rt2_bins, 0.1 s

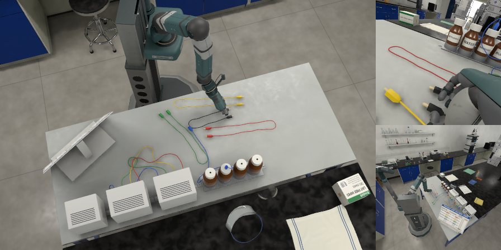R 414 -293 17, 39 13 -91, 31 -95 0, 13, tips 17 27 107, 17 67 108, 6 43 74. Base. Camera 350 -1264 1943, -6 41 -91, 100 9 -3

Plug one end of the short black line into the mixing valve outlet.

0 128 128 122 128 128 128 220 128 128 128 128 128 128 128 128 128 128 128 128
